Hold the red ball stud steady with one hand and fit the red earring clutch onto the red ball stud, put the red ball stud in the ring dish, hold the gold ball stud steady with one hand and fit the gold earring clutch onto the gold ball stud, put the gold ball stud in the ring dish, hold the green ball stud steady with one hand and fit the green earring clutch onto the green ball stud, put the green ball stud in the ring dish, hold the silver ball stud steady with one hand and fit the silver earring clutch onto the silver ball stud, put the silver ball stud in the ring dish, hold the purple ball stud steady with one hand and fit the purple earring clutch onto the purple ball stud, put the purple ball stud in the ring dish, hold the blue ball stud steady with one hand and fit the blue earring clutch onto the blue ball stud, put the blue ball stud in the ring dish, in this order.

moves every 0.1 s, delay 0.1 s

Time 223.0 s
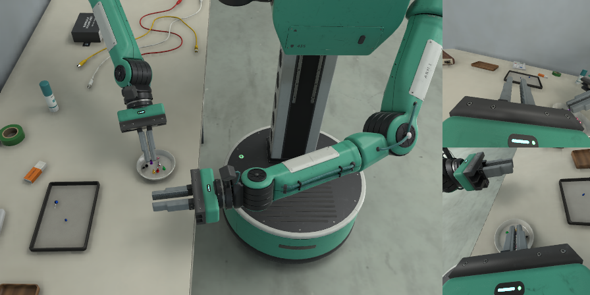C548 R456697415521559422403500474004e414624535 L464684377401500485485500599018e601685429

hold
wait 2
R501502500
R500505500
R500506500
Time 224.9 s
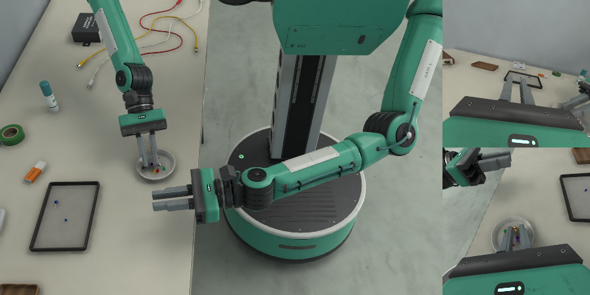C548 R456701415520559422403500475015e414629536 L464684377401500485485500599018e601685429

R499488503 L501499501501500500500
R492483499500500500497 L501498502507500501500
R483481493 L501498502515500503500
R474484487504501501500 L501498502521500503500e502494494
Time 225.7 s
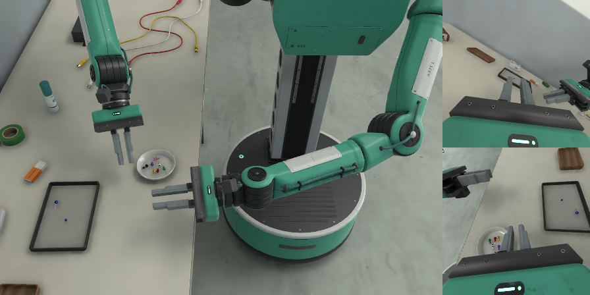C548 R438692407515571431402501479012e411612524 L464684377401500485486457589018e603682426

R455500477523506504500 L501497502531500505500
R454500477523507504500 L501497502527500504500
R454502476522507504500 L501498502520500503500
R455506477519506504500 L501498502511500502500
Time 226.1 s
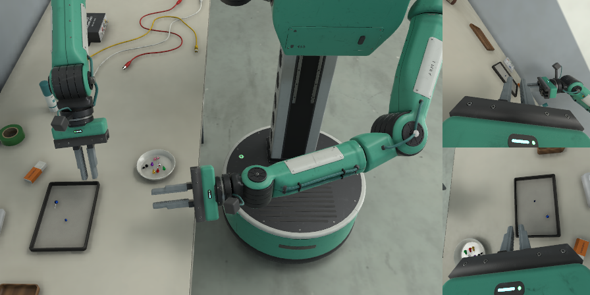C548 R419692397507590457401502488012e408620507 L464683378401500484490423563018e604680424

R458512478516505503500 L501498502504500501500
R467517484510503503500 L501498502
R483519493504502502500
R495515500501501502500
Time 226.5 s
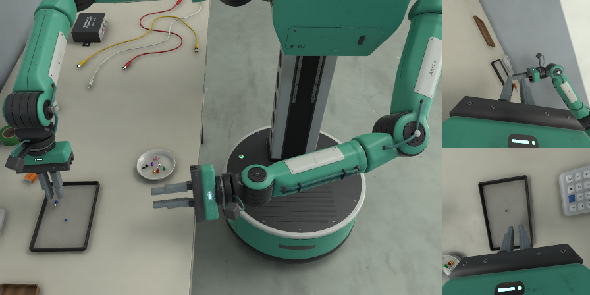C548 R404697389503597475400502493012e408627494 L464683378401500484491419558018e604680424

hold
hold
hold
hold
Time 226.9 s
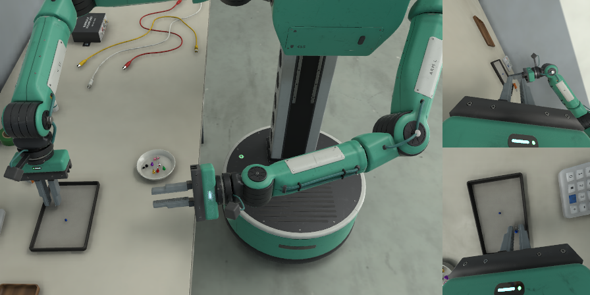C548 R403701389502597476400500494012e408628492 L464683378401500484491419558018e604680424

R500499501
hold
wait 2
R502499501
R503501502
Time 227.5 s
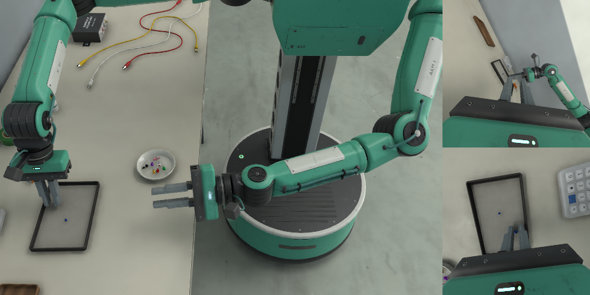C548 R402701389501597476400500494012e408628492 L464683378401500484491419558018e604680424

R503503502
R502503501
R501503501
R501502501
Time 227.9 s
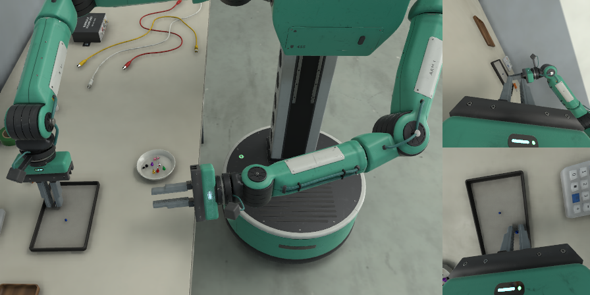C548 R403703389501597476400500494012e408628492 L464683378401500484491419558018e604680424

R501502501
R501501501
R501498501
hold
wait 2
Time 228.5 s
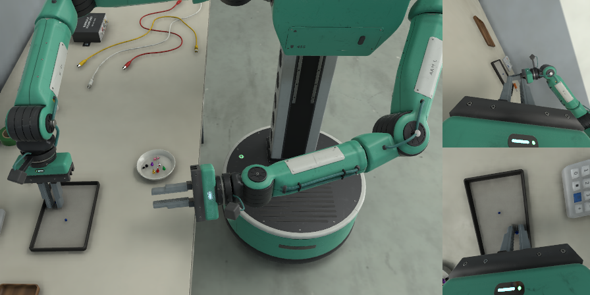C548 R403704389501597476400500494012e409629492 L464683378401500484491419558018e604680424

hold
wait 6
R500498500500500500488
R500498500498500500500
R501497501489498499500
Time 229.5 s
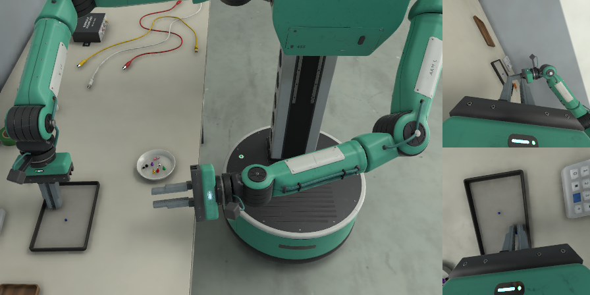C548 R403704389502597476400500494006e409629492 L464683378401500484491419558018e604680424

R502495502479497497500
R501493503473497497500
R501494502472497497500
R501497502475497497500
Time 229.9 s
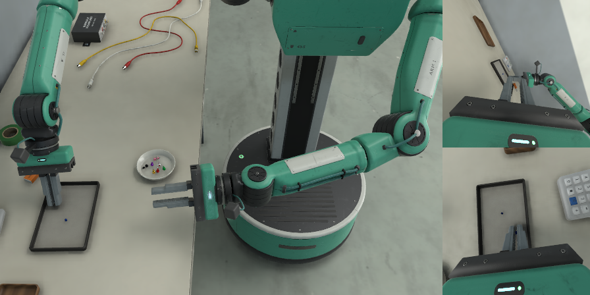C548 R403702389506585448401501490006e408623502 L464683379401500484491419558018e604680424

R501498502478497498500
R500498502482498499500
R499498502489500500500
R500498501
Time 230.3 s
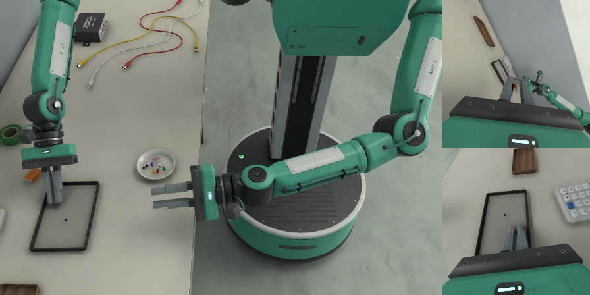C548 R403702389511567426401500486006e408619509 L464683378401500484491419558018e604680424

hold
hold
R501499501500500500514
R501499501500500500507
hold
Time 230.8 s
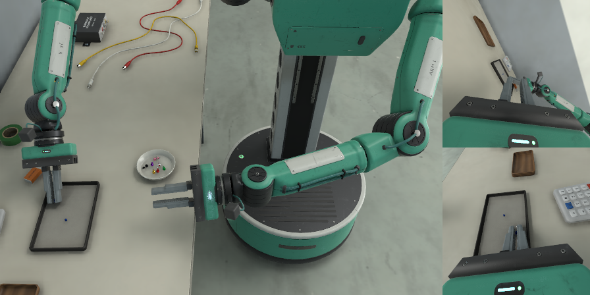C548 R403702389510565425401500486009e408619509 L464683378401500484491419558018e604680424

hold
hold
hold
hold
hold
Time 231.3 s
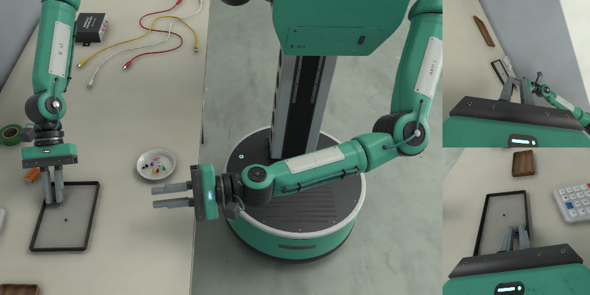C548 R403702389510565425401500486013e408619509 L464683378401500484491419558018e604680424

R502498500
R503498499506500500500
R503498498514501501500
R501499498519502502500
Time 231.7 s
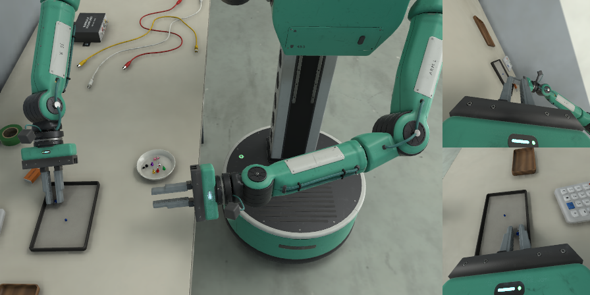C548 R403702389511570429401501486013e408619508 L464683378401500484491419558018e604680424

R500499497522503503500
R500500496526503503500
R500502496528503503500
R501503496527503503500
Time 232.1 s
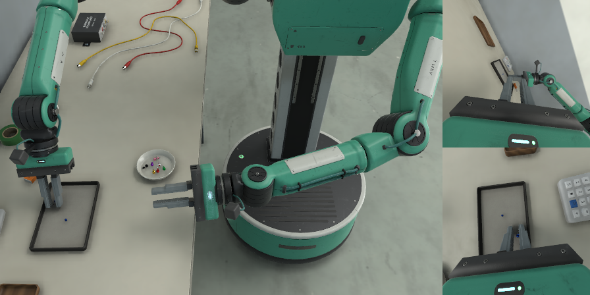C548 R403702387505590457400501490013e408623500 L464683378401500484491419558018e604680424

R501501498517502503500
R502499500507501501500
hold
R502499501500500500500 L501498502
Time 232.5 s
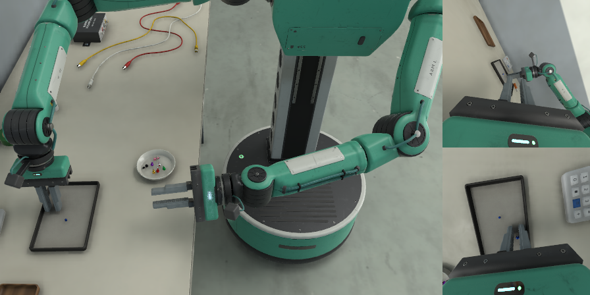C548 R403703386502597476400500494013e409631490 L464683378401500484491419558018e604680424

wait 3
R501498501
hold
hold
R500498502
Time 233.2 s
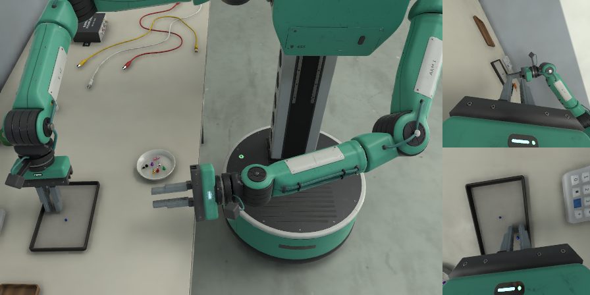C548 R403704386502597476400500493013e409631490 L464683378401500484491419558018e604680424

hold
R501498502500500500487
hold
hold
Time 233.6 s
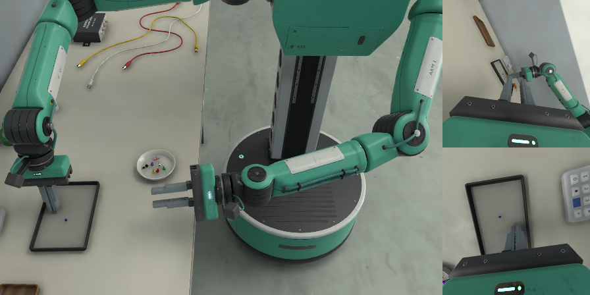C548 R403703387502597476400500493000e409631490 L464683378401500484491419558018e604680424

hold
R501497500
R503486500
R507473498499500500500
R522467492497499500500
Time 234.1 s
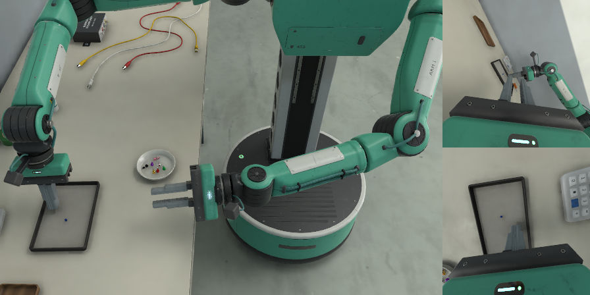C548 R404700386502597476400500493000e409630490 L464683378401500484491419558018e604680424

R538468486494498500500
R548473482492497499500
R551476481490497499500
R553480481488497498500e500499492
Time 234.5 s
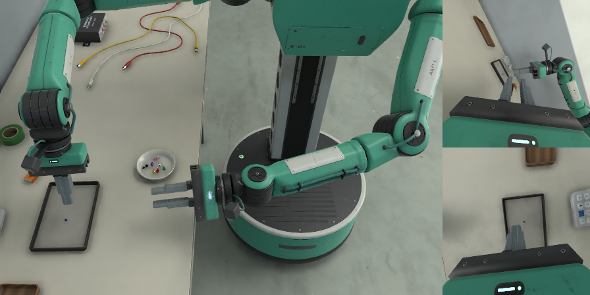C548 R420688380503595468400500490000e409629490 L464683378401500484491419558018e604680424

R553481482488497498500
R553480482489497499500
R555482484490497499500
R556485487493498499500
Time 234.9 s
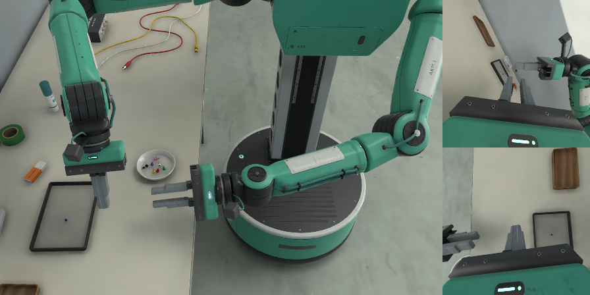C548 R442680372506588453401500486000e409630486 L464683378401500484491419558018e604680424

R555488492497499499500
R546492498
R533498504499499500500
R519501507
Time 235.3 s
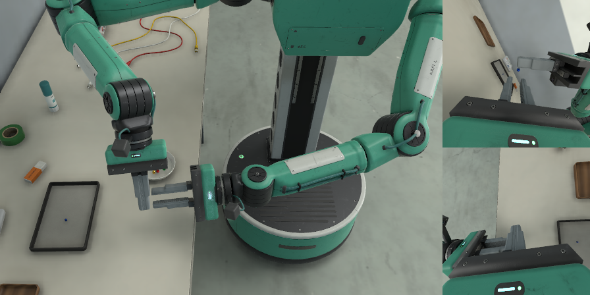C548 R464677369508585449401500485000e412634477 L464683378401500484491419558018e604680424

R509502508
R503502506
R501502505
hold
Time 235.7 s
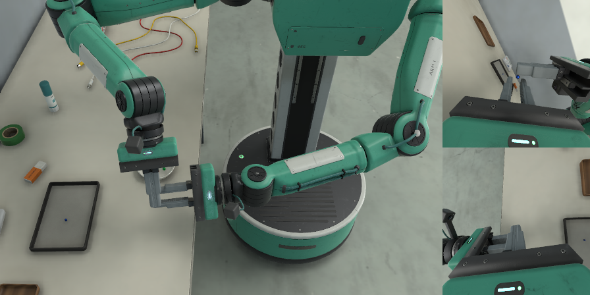C548 R466678372508585448401500484000e412634477 L464683378401500484491419558018e604680424

hold
R501499501
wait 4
R500499502
R500500503
hold
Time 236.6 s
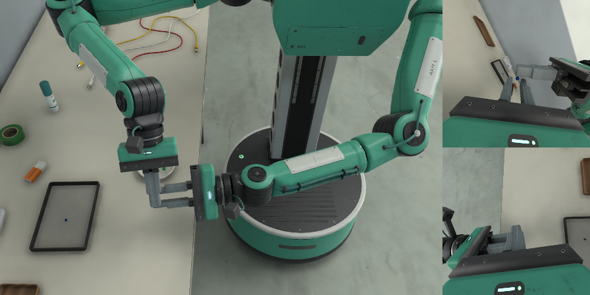C548 R465679372508585449401500484000e411634478 L464683378401500484491419558018e604680424

R501500502
hold
hold
L502499501500500500482
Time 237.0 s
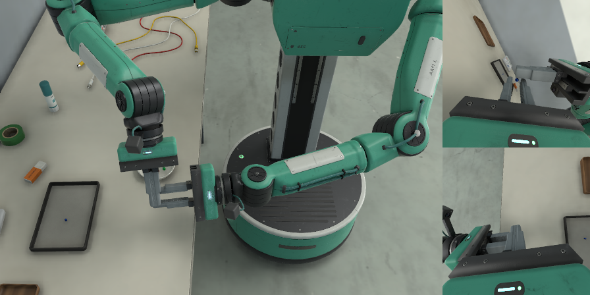C548 R465679373508585449401500484000e411634479 L464683378401500484491419558018e604680424

hold
hold
L501498501
hold
hold
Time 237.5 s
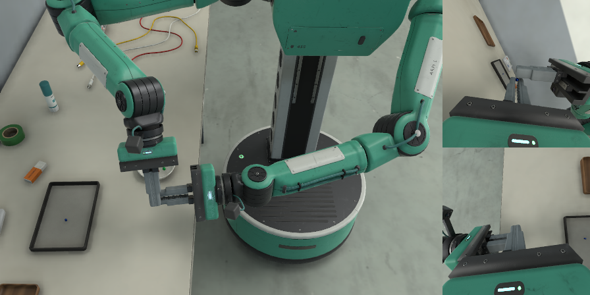C548 R465679373508585449401500484000e411634479 L464683378401500484491419558006e604680424

R501499501500500500514
R501499501500500500513
hold
hold
R501496499
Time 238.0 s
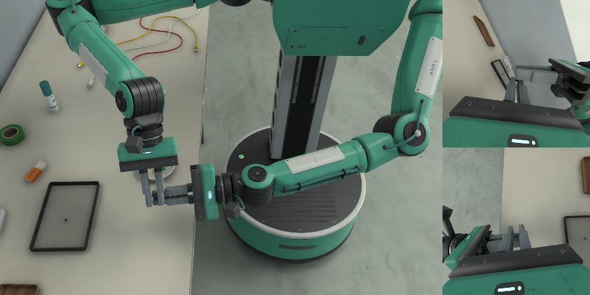C548 R465679373508585449401500484013e411634479 L464683378401500484491419558006e604680424

R502492494
R496491491
R484493491
R469499495 L501499501496500500500
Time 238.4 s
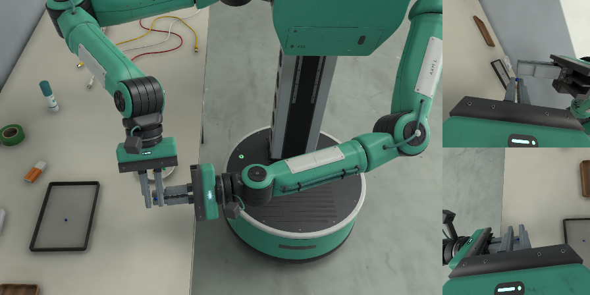C548 R465677370508585449401500484013e412634477 L464683378401500484491419558006e604680424

R458505501499501500500 L501499500488500498500
R453510506498503500500 L501499500480500497500
R451512509496504500500 L501499500473500496500
R452513510495506500500 L501500500470500496500
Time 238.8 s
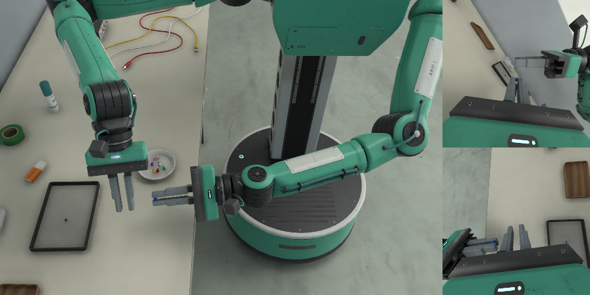C548 R448679370507585448401500486013e410632484 L464683378401500484489430570006e604681424

R452514511495507500500 L501499499469500496500
R454515512494507500500 L501499500469500495500
R454516512494507500500 L502500499469500495500
R457520511495506500500 L502499499473500496500
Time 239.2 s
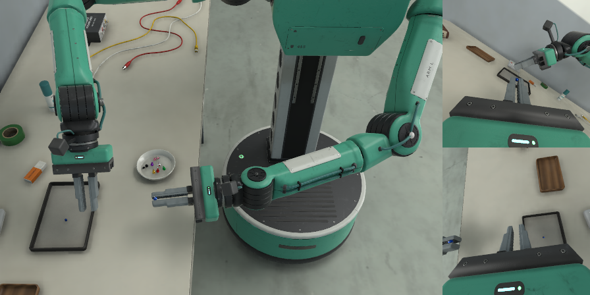C548 R428685374503581441400500495013e408626495 L464684377401500485485469594006e602684427

R461527509496504500500 L501500500480500497500
R472529507497503500500 L501499500488500499500
R487525504
R498515502
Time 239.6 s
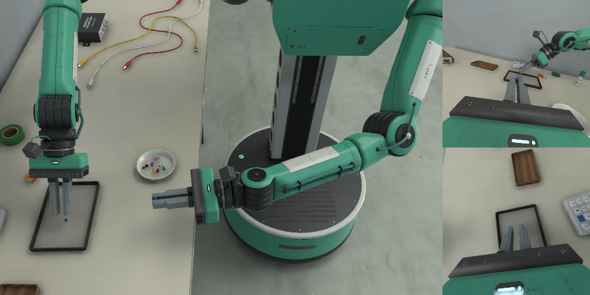C548 R411696377499577436400500502013e408624500 L464684377401500485485499599006e601686430

hold
R501500501
hold
R501499501
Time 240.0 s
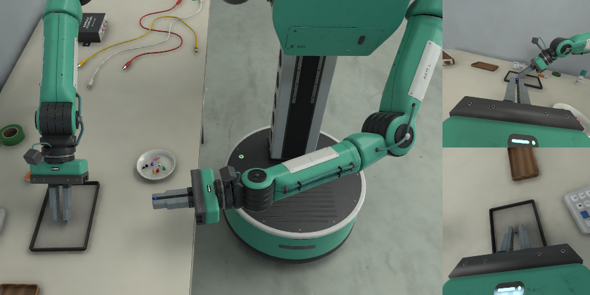C548 R410701377499577436400500502013e408625499 L464684377401499485485500599006e600686430

hold
hold
R503499500
R504501500
R504502500
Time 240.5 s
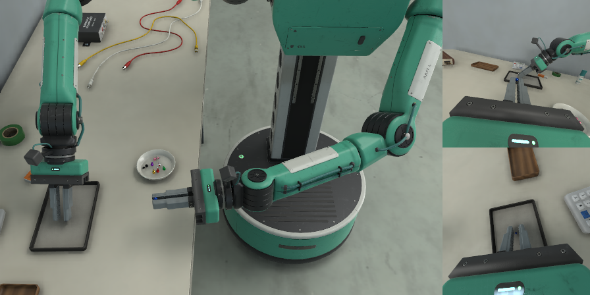C548 R411701377498577436400500502013e408625498 L464684377401499485485500599006e600686430

R503503500
R502502501
R501502501
hold
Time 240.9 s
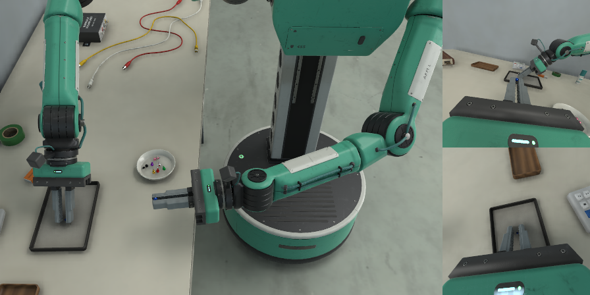C548 R411702377499577436400500502013e408626498 L464684377401499485485500599006e600686430

hold
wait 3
R501498501500500500487
hold
hold
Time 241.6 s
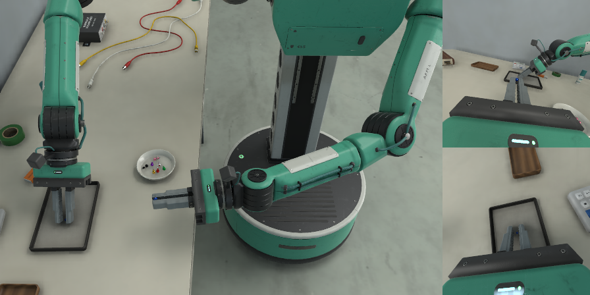C548 R411703377499577436400500502007e408626498 L464684377401499485485500599006e600686430

hold
R502492501
R503479501
R512467501499498500500
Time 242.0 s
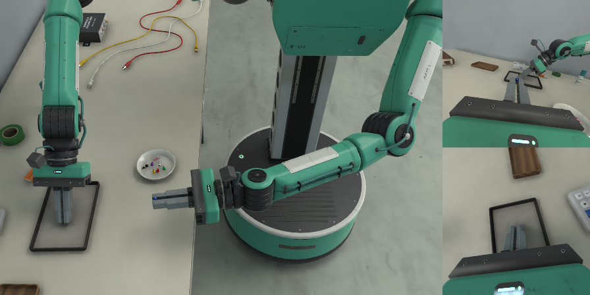C548 R411701377499577436400500502004e408625499 L464684377401499485485500599006e600686430

R526461501499496500500
R538461500497493500500
R544464501496491500500
R546467501496489500500
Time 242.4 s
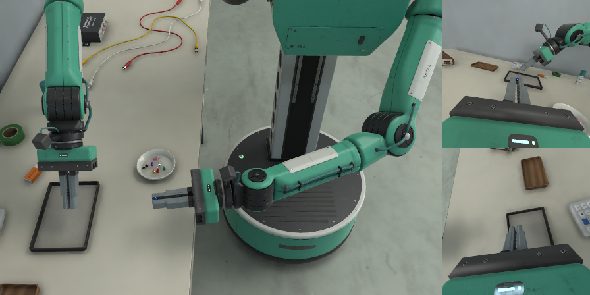C548 R423686377503575434400500495004e408621502 L464684377401499485485500599006e600686430

R548469501496488500500
R549473501496489500500
R551476501496491500500
R546484501497494500500
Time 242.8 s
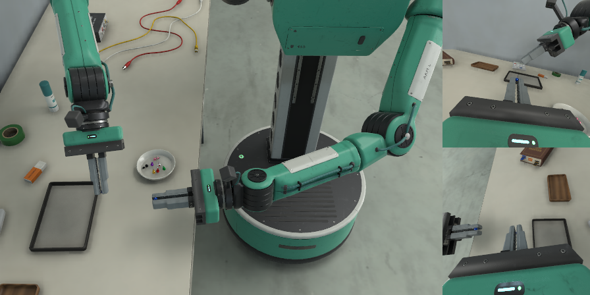C548 R440675377512572431402498481004e408621503 L464684377401499485485500599006e600686430

R534494501
R520501501
R509501501
hold
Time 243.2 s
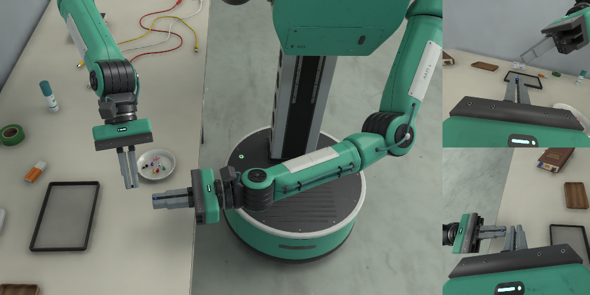C548 R455672377516570430403498476004e408623499 L464684377401499485485500599006e600686430

hold
R501499501
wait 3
R511498499500500499500
R521498498
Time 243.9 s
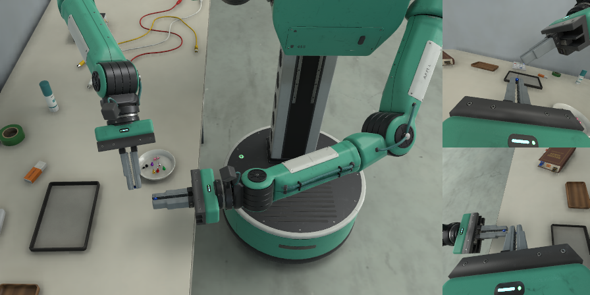C548 R455672377516570430403498476004e408623499 L464684377401499485485500599006e600686430

R524499497
R521499498
R513500499
R506501500
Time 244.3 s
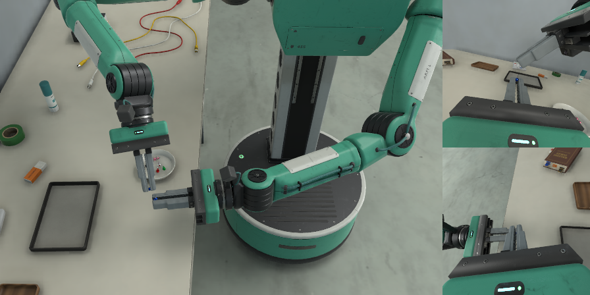C548 R464672376516570430403499476004e408627494 L464684377401499485485500599006e600686430

R503502501
R502502501
hold
R501500501
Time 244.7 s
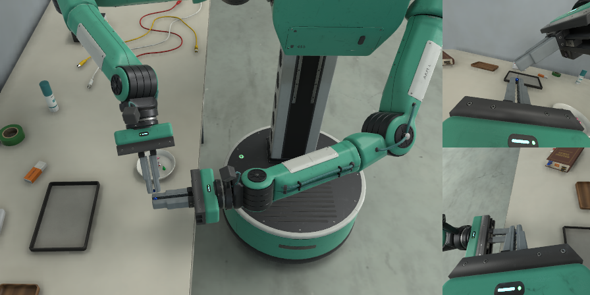C548 R465673376516570430403499476004e408628493 L464684377401499485485500599006e600686430

hold
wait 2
R501499501
R500500501
R500501501
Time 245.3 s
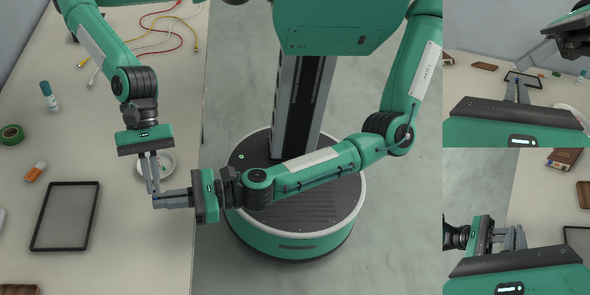C548 R465673376517570430403499476004e408628493 L464684377401499485485500599006e600686430

R501502501
R501502500
R501502500
R501501501
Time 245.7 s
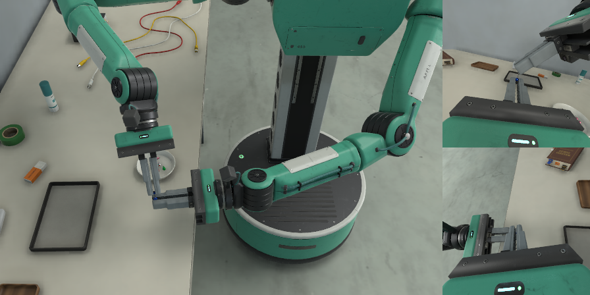C548 R465675376517570430403499476004e408628493 L464684377401499485485500599006e600686430

R501501501
R501501501
L501498501
hold
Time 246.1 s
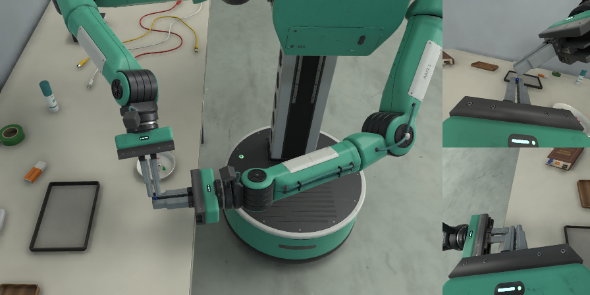C548 R465676375517570430403499476004e408629492 L464684377401500485485500599006e600686430

hold
R501500501
R501501501
R501502501
hold
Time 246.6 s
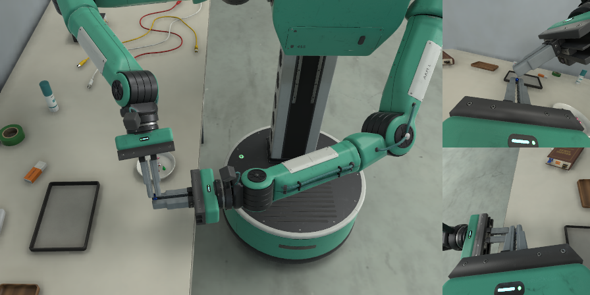C548 R465676375517570430403499476004e408629492 L464684377401500485485500599006e600686430

R501501501
R501501501
hold
hold
hold
